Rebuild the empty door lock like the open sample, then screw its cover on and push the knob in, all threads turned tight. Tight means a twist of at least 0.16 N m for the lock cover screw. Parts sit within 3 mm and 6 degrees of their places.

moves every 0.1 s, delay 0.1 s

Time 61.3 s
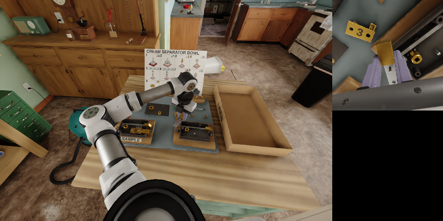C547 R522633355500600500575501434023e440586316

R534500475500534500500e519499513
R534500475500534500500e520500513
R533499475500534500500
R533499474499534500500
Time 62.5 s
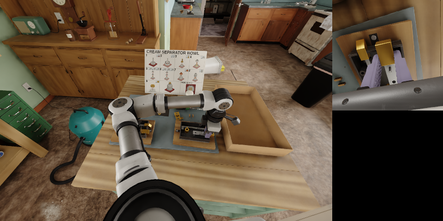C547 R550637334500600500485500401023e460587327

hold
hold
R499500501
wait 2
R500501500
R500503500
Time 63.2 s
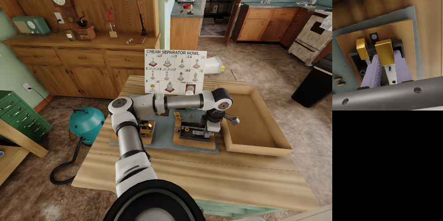C547 R549637334500600500485500401023e459587327

R500505500
R500505500
R500505500
R500500500
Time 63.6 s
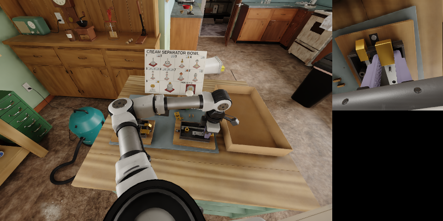C547 R550638335501600500485500401023e459587327

hold
hold
hold
hold
hold
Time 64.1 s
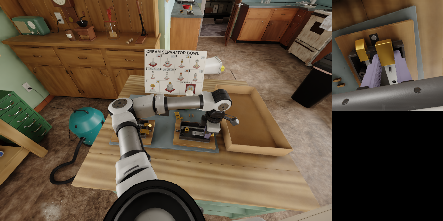C547 R549638334500600500485500401023e459587327

R500499500
R500498500
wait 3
R499499500
R498500499
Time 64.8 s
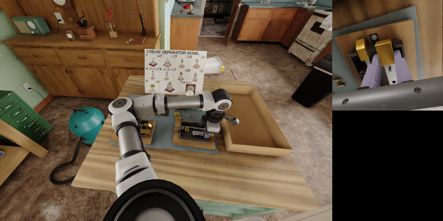C547 R549638334500600500485500401023e459587327

hold
hold
R500501500
hold
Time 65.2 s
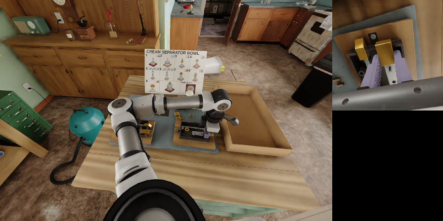C547 R549638334500600500485500401023e459587327

R500502500
R500503500
R500504500
R500504500
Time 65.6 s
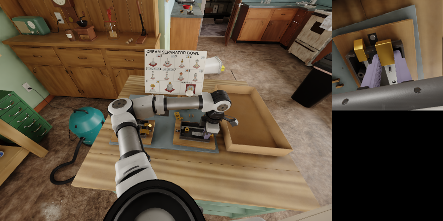C547 R549639334500600500485500401023e459588327

R500504500
R500504500
R500504500
R500505500
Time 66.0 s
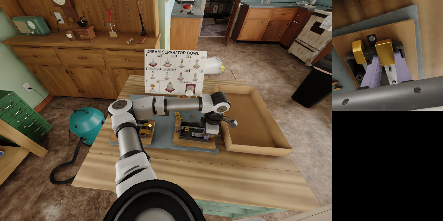C547 R549641334500600500485500401023e459588327

R500505500
R500504500
R500503500
hold
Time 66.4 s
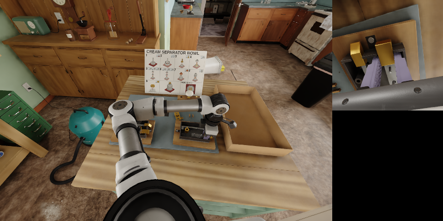C547 R549643334500600500485500401023e459589327

hold
R500500500
hold
hold
hold
R500500500500500500510
R500500500500500500505
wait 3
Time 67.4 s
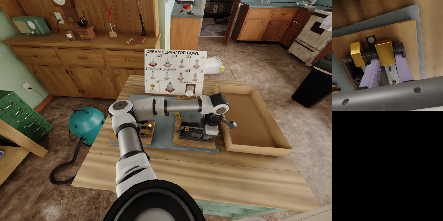C547 R549643334500600500485500401028e459589327

hold
R500499500
R500495500
R500489500
R500481500
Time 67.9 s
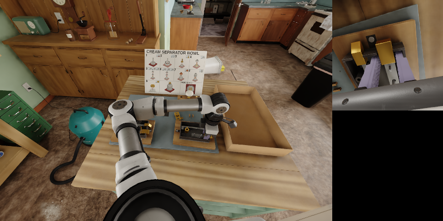C547 R549642334500600500485500401028e459589327

R495478502502498500506
R481482508506492500500
R466489515510486500514
R455493519513482499500
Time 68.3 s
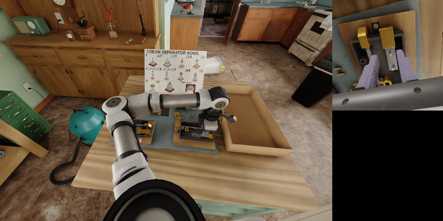C547 R543634337500600506493506400040e455584326

R449495521515480497507e453499469
R448496522516480496500e452503464
R448495522516480495508e454505460
R448495521515480494500
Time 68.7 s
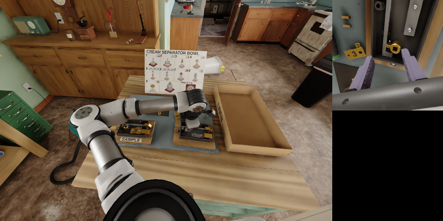C547 R522632346500596528522527406056e436583313

R448496521512480493508
R448497520509480492500
R448498519506481492503
R448499518502481492500
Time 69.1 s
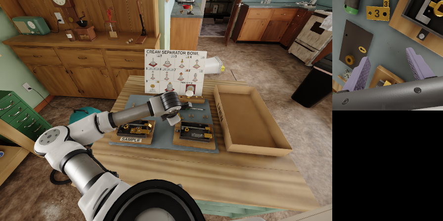C547 R500630355500590543552537423068e420587294

R448500517499481491500
R449502517495481491500
R448503516492481492500e494509483
R449503515488480493500
